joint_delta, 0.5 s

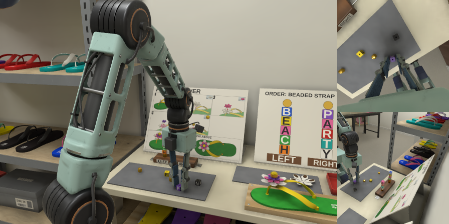R joints 21 16 22 117 -8 48 19, 439 -12 30, 0 0 -100, -22 -97 0, 26. Torso joints 271. Base. Camera -305 -390 502, 84 47 -27, 48 -88 -3

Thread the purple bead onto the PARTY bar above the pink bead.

R498505498503496492503483
